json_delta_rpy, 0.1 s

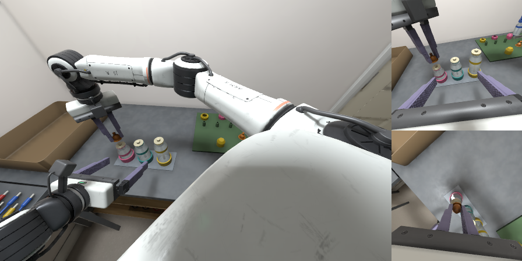R 587 -97 151, 0 0 -100, -14 -99 0, 25. L 458 -64 133, 48 -66 -57, -81 -59 0, 128. Base. Head -47 45. Camera 125 -58 528, 48 -51 -71, -73 -68 0

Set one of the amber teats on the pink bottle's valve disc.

{"right": {"position": {"x": 0.4, "y": 0.4, "z": -1.4}, "grip": 0.18}}
